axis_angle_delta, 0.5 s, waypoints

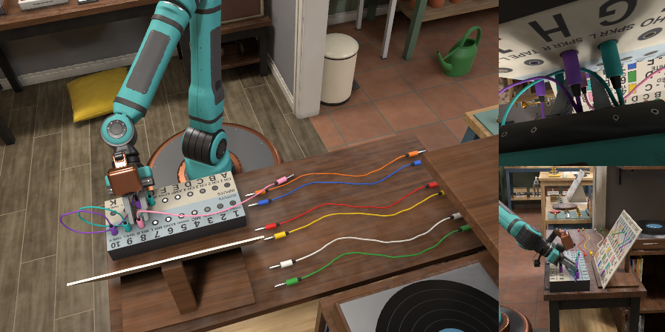R 557 -74 874, 77 26 -59, -31 95 1, 25. Camera 1148 280 1726, -67 -7 -74, -5 100 -6

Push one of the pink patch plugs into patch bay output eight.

position: -4.9 -1.1 3.9; rotation: -0.23 0.65 -0.72 4.7; gripper: 2.5
